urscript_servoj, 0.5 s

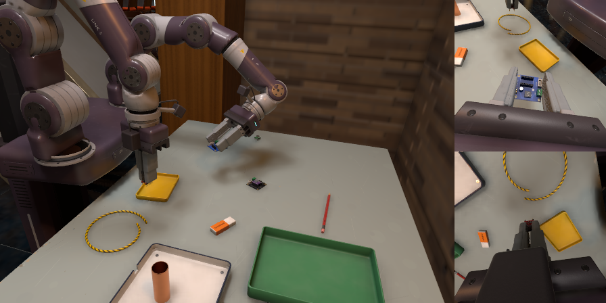R joints 7 -8 17 140 -2 31 113, 267 -219 117, 0 -2 -100, -88 48 -1, 8. L joints -10 37 37 58 -138 -94 -145, 391 -21 116, -66 -56 -50, -65 76 0, 41. Torso joints 623. Base. Camera 498 -794 484, -9 89 -45, 99 12 4
servoj([0.1249, -0.1388, 0.3022, 2.4361, -0.0369, 0.5415, 1.9797]) # right
rq_move(234) # right
servoj([-0.1736, 0.6525, 0.6382, 1.0102, -2.4073, -1.6470, -2.5253]) # left
rq_move(144) # left
set_torso([0.623])
set_base([0.000, 0.000, 0.0000])

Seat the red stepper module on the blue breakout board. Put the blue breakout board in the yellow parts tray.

servoj([-0.1824, -0.0891, 0.2428, 2.3137, -0.0057, 0.6762, 1.7117]) # right
rq_move(255) # right
servoj([-0.2891, 0.6831, 0.6009, 0.9706, -2.4427, -1.7194, -2.5314]) # left
rq_move(252) # left
set_base([0.000, 0.000, -0.0003])
